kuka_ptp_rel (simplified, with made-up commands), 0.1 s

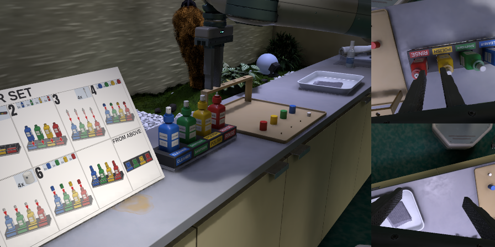R joints 116 52 -91 119 -67 99 -103, 480 -260 310, 0 0 -100, 14 99 0, 128. L joints 119 74 -114 112 -82 90 -130, 499 475 186, 1 0 -100, -24 97 0, 30. Torso joints 617. Base. Camera -354 1265 458, 74 -59 -32, -63 -78 1

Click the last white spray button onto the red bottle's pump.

L: PTP_REL {A1 -1.06, A2 -1.91, A3 0.27, A4 1.87, A5 0.07, A6 -1.49, A7 3.67}
